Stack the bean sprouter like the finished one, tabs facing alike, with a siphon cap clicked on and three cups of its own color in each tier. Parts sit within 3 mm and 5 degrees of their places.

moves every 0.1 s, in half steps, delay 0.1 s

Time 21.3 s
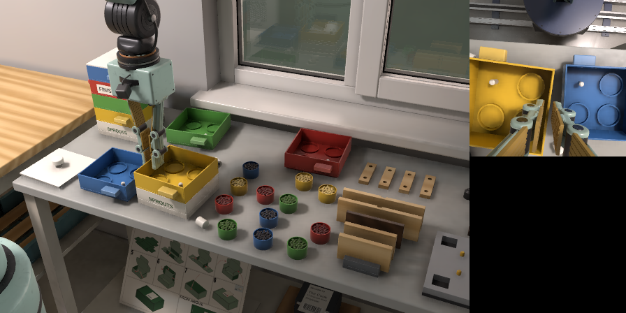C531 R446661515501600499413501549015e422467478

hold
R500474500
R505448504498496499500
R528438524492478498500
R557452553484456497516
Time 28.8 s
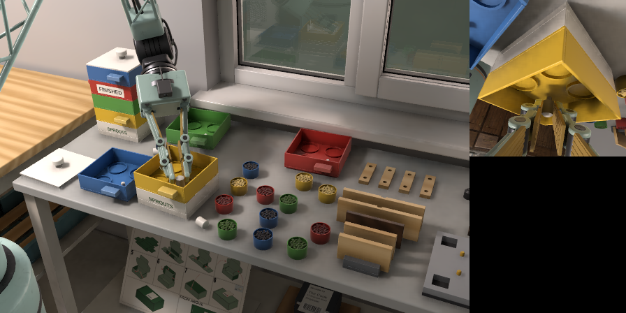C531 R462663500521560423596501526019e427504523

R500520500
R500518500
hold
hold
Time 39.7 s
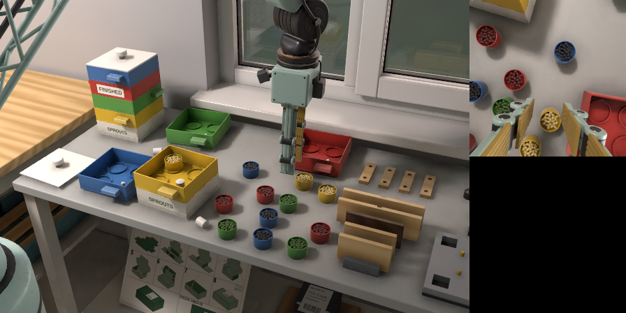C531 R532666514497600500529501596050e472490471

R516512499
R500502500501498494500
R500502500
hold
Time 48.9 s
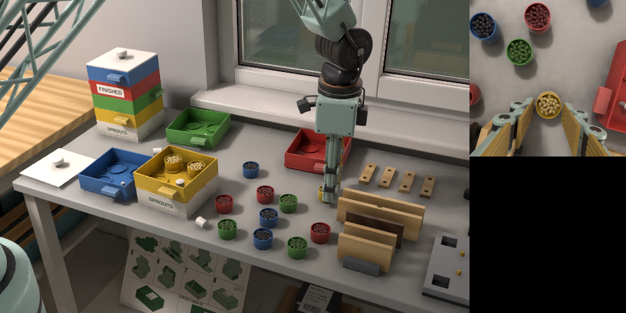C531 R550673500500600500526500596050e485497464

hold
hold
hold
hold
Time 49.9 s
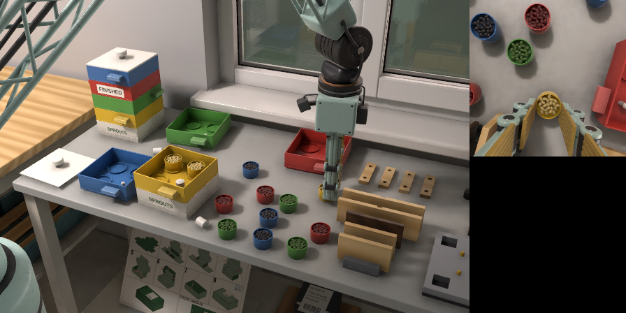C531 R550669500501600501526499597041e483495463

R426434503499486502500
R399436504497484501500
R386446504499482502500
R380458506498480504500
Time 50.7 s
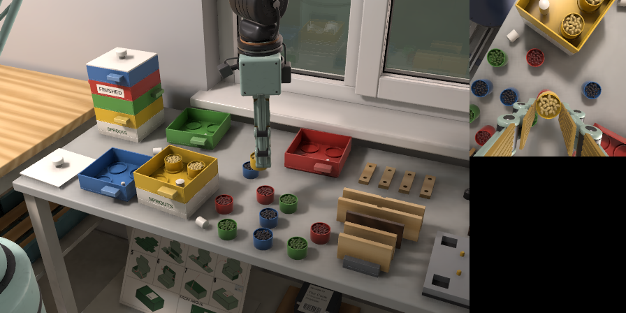C531 R504649502503600501501499600041e447469459

R372482505499480506500
R371486507499480506500
R371490507499482506500
R371496507499482506500
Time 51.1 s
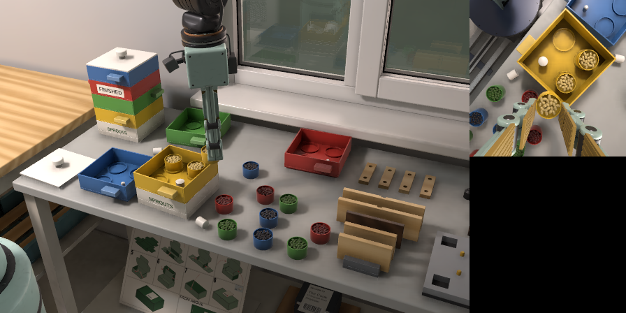C531 R477646503503600500487500599041e430461458

R375504504499482506500
R392516505499484506500
R414524504501486507500
R453518502501492507500
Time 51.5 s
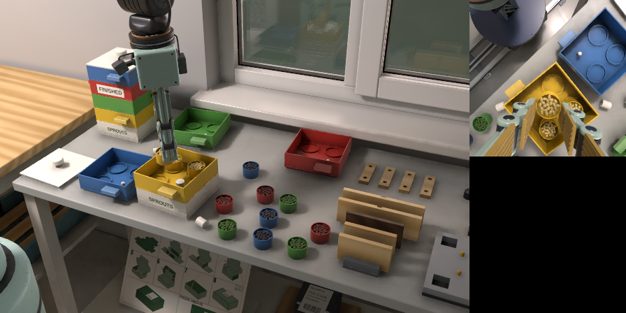C531 R454648504503600500475501597041e419459460

hold
hold
R502502501
hold
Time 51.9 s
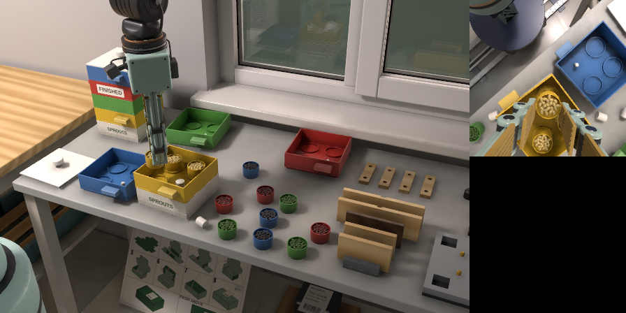C531 R452649504500600500474500596041e420459461

hold
R500518500
R500534500
R499544502
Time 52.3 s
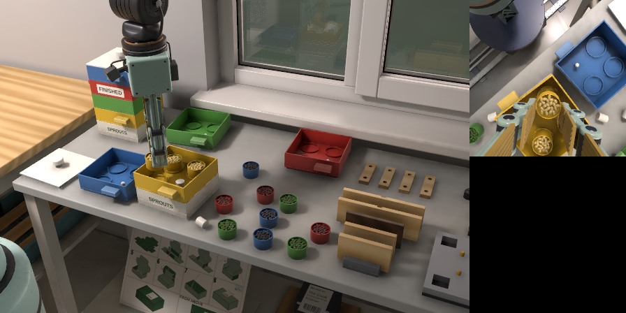C531 R452653504500600500474500596041e422461464

R498540499
R500534500
R500522500
R500514500
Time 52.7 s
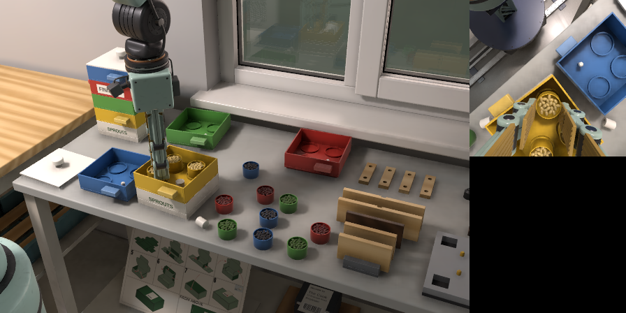C531 R451660504500600500474500596041e427465470

R500510500
hold
hold
R500502500500500500510
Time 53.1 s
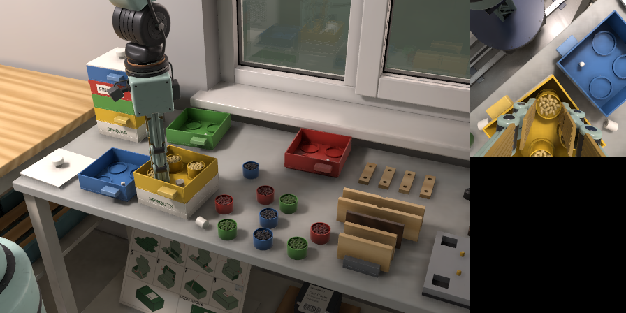C531 R451661504500600500474500596041e427466471

R500502500500500500506
hold
hold
hold
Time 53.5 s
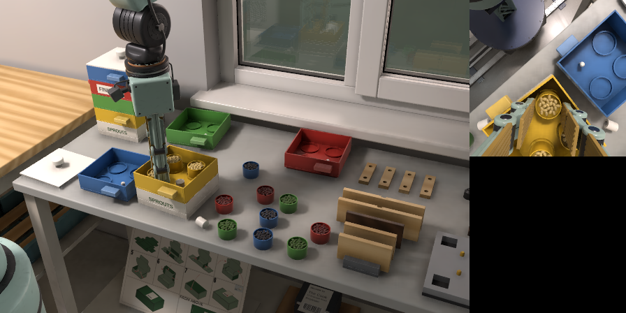C531 R451661504500600500474500596047e428466472

hold
R500468500
R501438507500496500500
R509434546500482500500
R521458593500466500528
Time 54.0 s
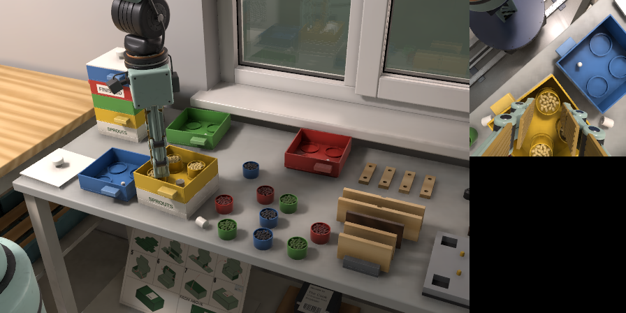C531 R452653505500600501471499596047e421461465

R528484621497458501500
R528500630499454502540
R531516638502454501540
R529520632504454500540
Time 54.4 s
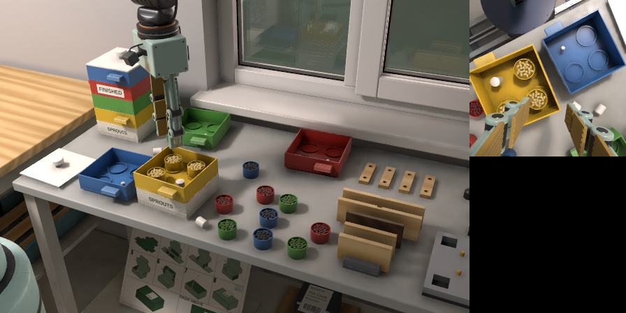C531 R458650531499600498443501582077e424468479

R529528632504454500540
R529534632504454500540
R527542632505454498537
R525546626507454499500
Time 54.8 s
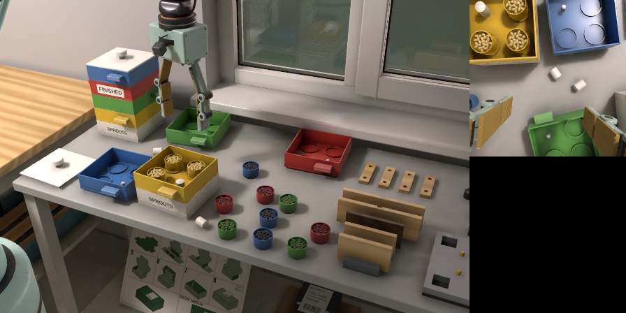C531 R464655559499600497419501558134e429482498

R523550608507460499500
R520548584505468498500
R510532549505480498500
hold
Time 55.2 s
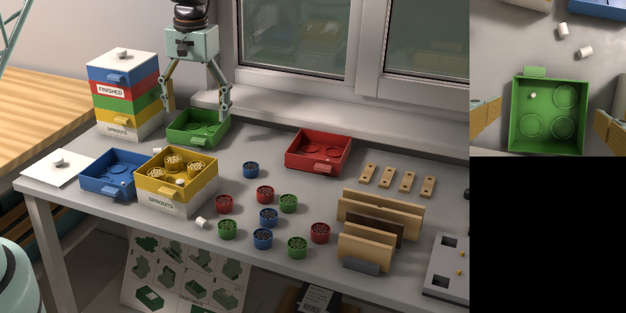C531 R468665579499600497406500534150e432494511

hold
hold
hold
R500500500
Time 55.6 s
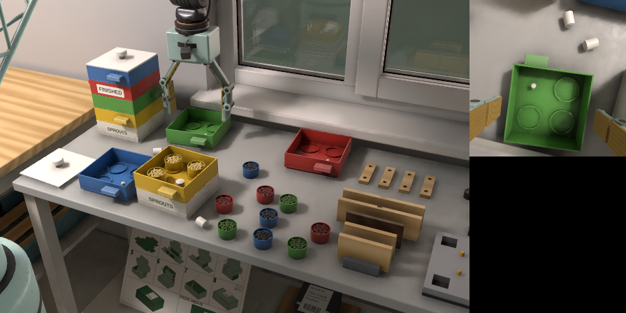C531 R468665580500600499406500533150e432493510

R500510500
R500524500
R500534500502500501500
R498532499
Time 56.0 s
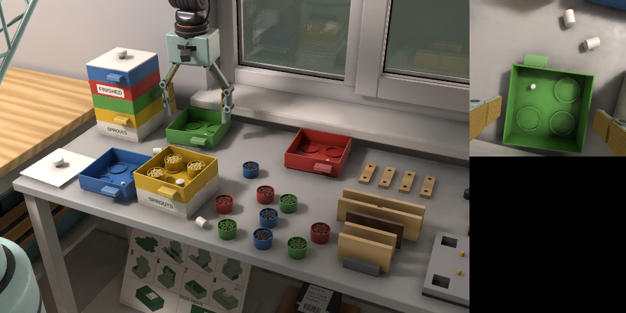C531 R468669580500600500406500533150e433495512

R498524499
R500516500501500498500
hold
R500502500
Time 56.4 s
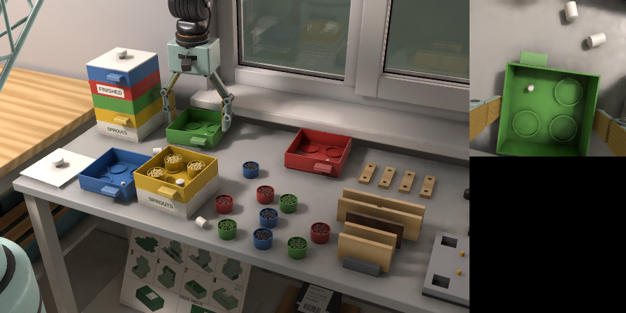C531 R468673580500600500406500533150e434497514

hold
R500500500500500500485
hold
R500500500
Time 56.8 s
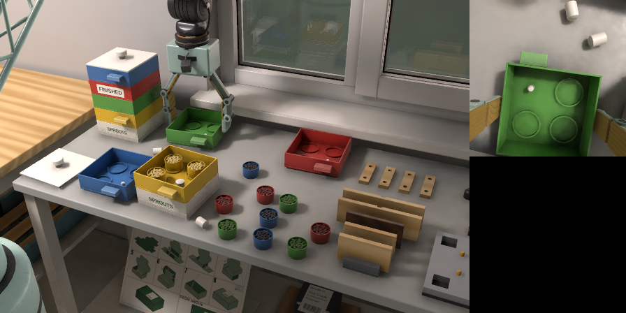C531 R468673580500600501406500533145e434497514

hold
hold
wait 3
R500482500
R498458495500498500500
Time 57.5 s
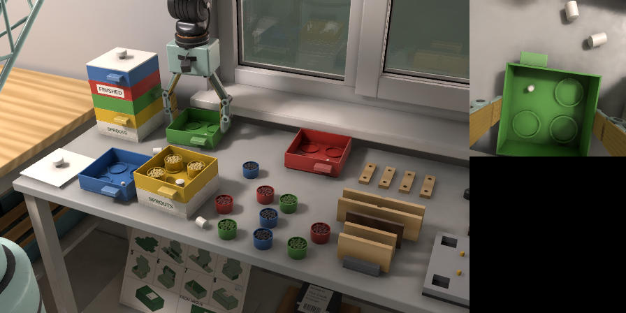C531 R468672580500600501406500533139e434496513

R489428471500488500500
R480412442500474500500
R476412414499452502500
R474428393497436501500
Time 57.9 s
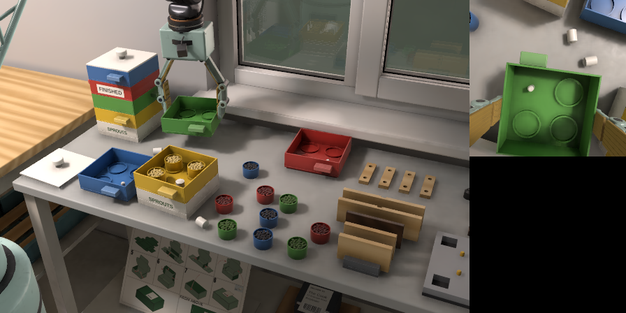C531 R465655569501600502401501513139e428482499

R476446381495430502500
R477454375495428502500
R481466370495428502500
R479474369495428502500
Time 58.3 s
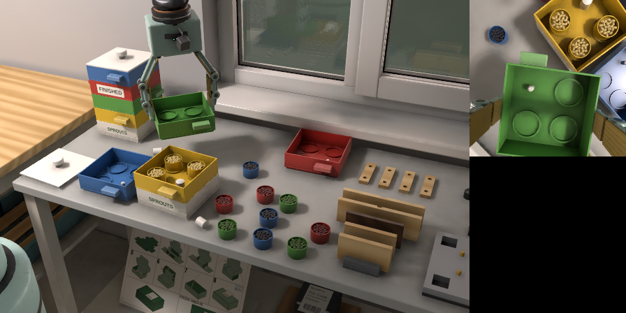C531 R460646543500600503408502460139e422468478

R481484370493430501500
R481496374493432501500
R483514389493438501500
R486528412494448499500
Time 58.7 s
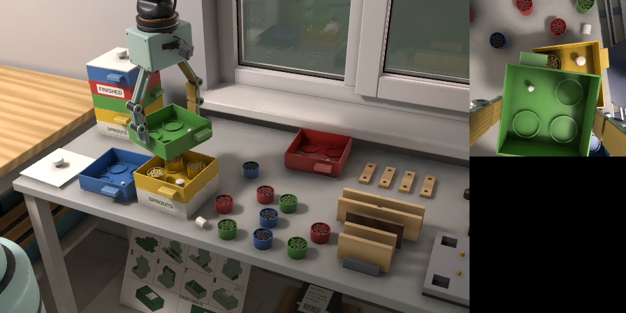C531 R456645516500600503439502421139e420460463

R492524450494468499500
R498510481
hold
hold
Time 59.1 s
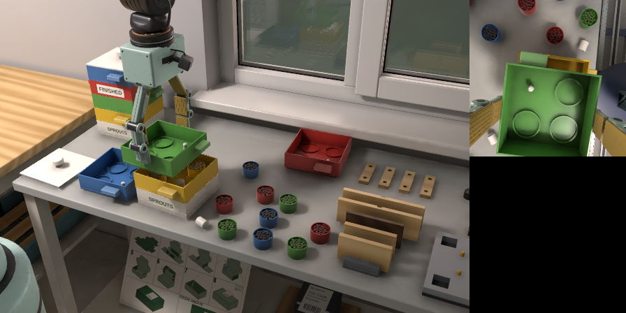C531 R455648510499600500451500413139e421460463

hold
hold
hold
hold
hold
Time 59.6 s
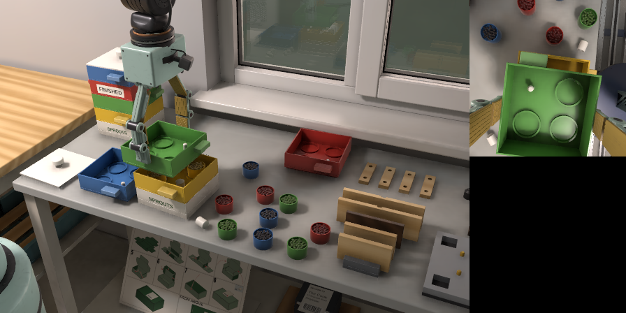C531 R455648510500600500451500413139e421460463

R517502492
R530506483
R530508483501500503500
R518508489
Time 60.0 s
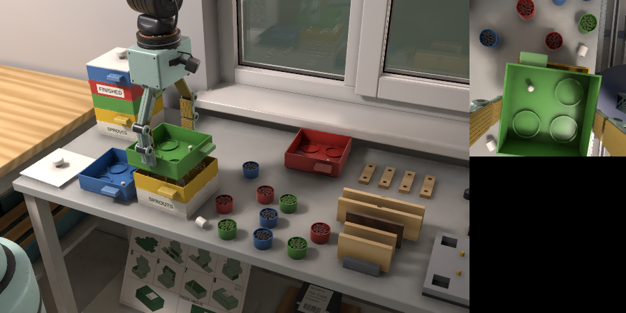C531 R459649507498600501451500413139e425461463

R510508493
R503508497
R503508499
R500510500
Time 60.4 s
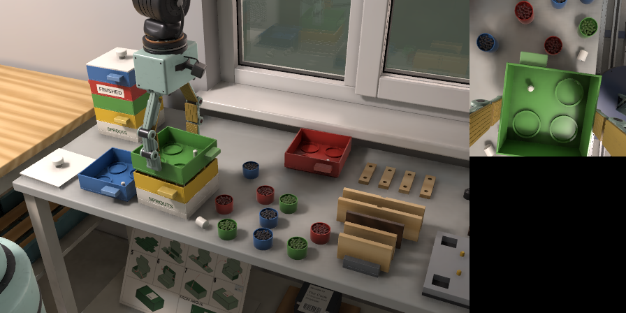C531 R461651507499600500451500413139e426462464

R500510500
R500508500
R502504501
R500504500
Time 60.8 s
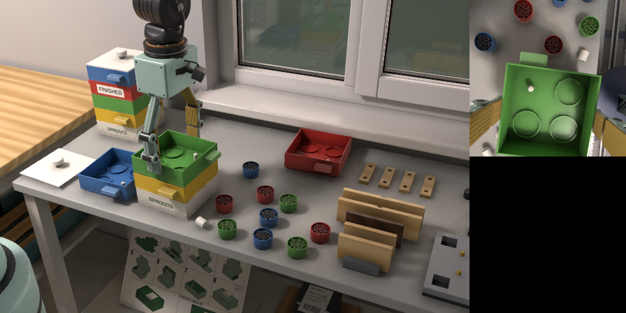C531 R461653507499600500451500413139e427463465

hold
R500502500
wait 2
R500502500500500500510
hold
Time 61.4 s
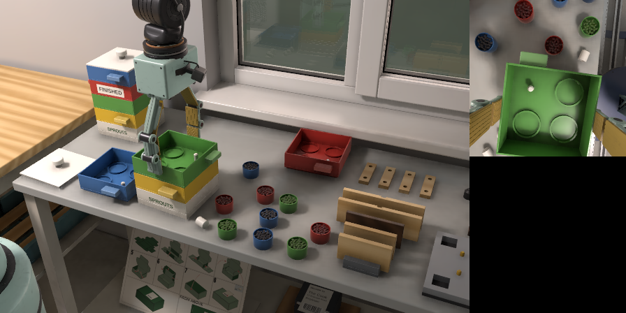C531 R461653507499600500451500413139e428463465

hold
hold
hold
hold
R500472500
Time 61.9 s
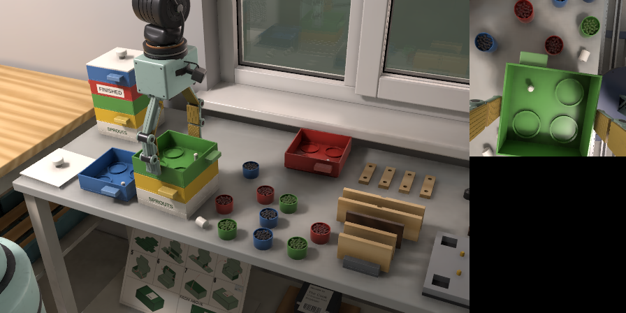C531 R461653507499600500451500413150e428463465

R497444507499498502472
R488434541501486507500
R481448584504472515460
R472462613505462522460
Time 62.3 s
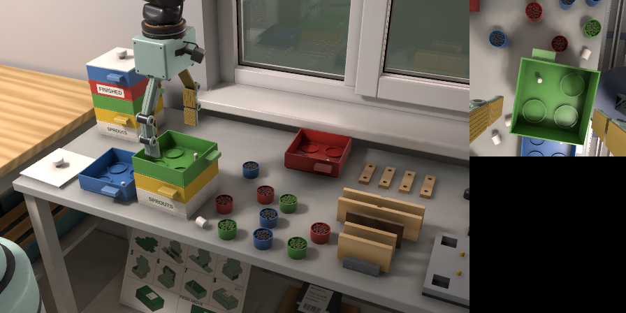C531 R459641515495600501460499408133e422460461

R468472622507460528460
R467492628510460531460
R468512622512462536460
R473538602511468538460
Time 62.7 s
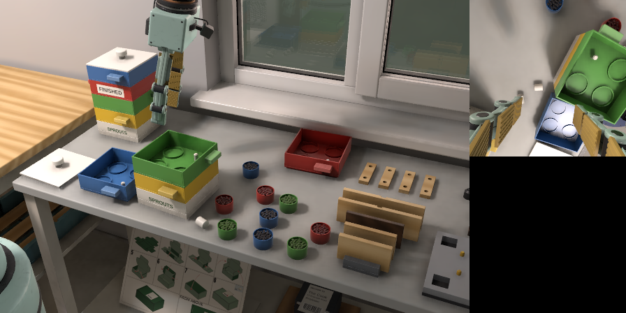C531 R452638541475597500489497401075e428469477

R479556578511474538463
R483566560512480536470
R490578541510486535500
R494586523506492534500
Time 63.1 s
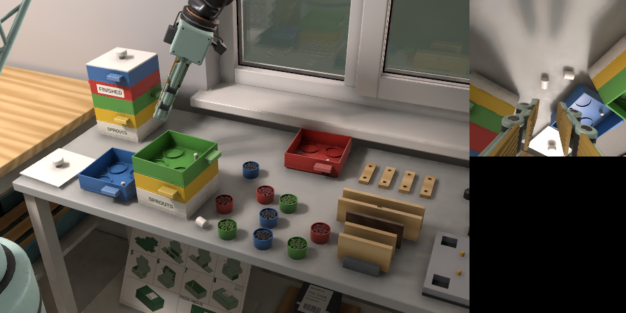C531 R448651554451587497506500400031e444487495

R498592510503496528500
R498592504499498517500
R498568499498500508500
R500530500
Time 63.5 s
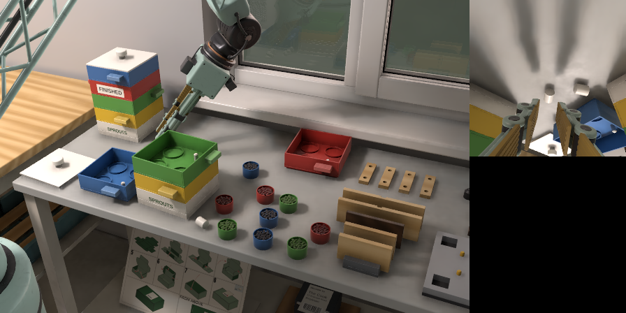C531 R448669556439579494509499400031e457505507

R501504498
hold
hold
hold
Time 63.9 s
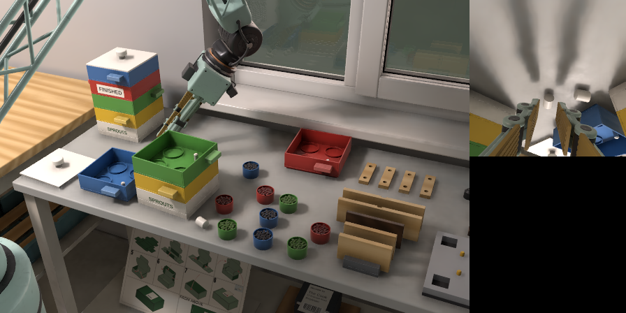C531 R448670555439579495508500400031e458505507

R496514500
R491526500
R489530499
R492524498499502497500
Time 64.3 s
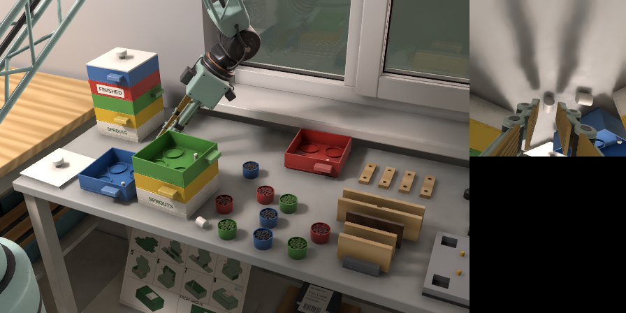C531 R446674555439579495508500400031e458508509

R494516499
R496508500
R498504499
hold
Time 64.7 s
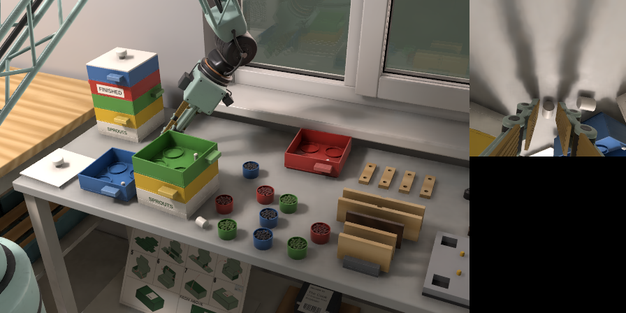C531 R446676555440580495507500400031e458508510

hold
R500500500500500500469
hold
hold
hold
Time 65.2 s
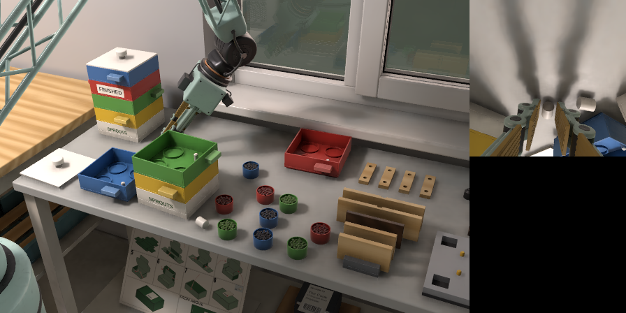C531 R446676555440580495507500400019e458508510

hold
hold
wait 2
R500480500
R500458500
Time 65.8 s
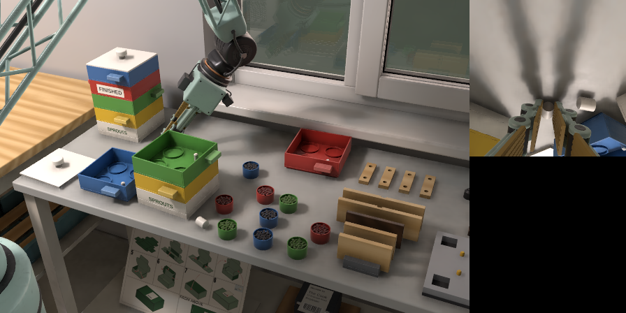C531 R445676555440580495507500400019e458508509

R503436499498498490500
R503428497491496481500
R502430492480494471500
R504442491473494463500
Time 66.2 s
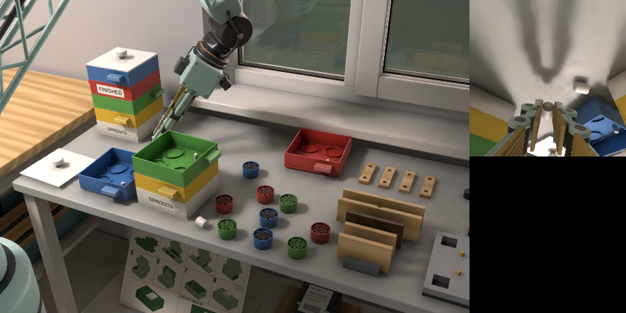C531 R446662555448585492508496400019e446494503

R507450485469496457500
R511452481472500452500
R514454475475502449500
R516456470478502448500
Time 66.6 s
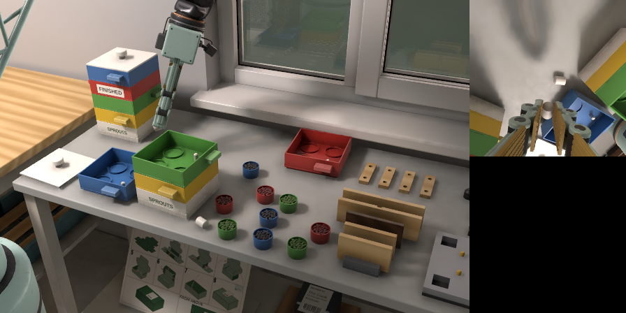C531 R448652551476594475503475403019e428484501

R519460465481502447500
R520464461483502446500
R522468457488502446500
R524470454490502445500
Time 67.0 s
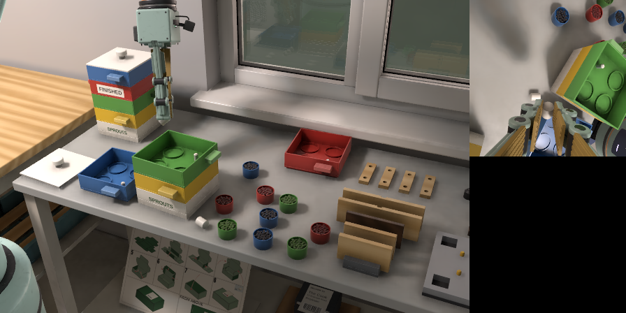C531 R452643543510593465489466407019e413477498

R526474448495502445500
R527478446497500444500
R529482443502498444500
R530486441507494446500
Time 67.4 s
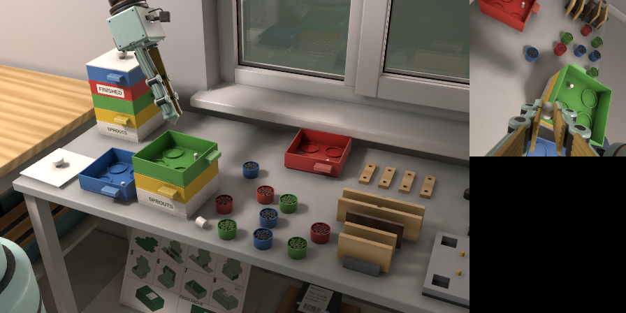C531 R458638532543582463475472407019e402473496

R530490439512492450500
R530496441515492458500
R529506443518492466500
R527514442520492472500
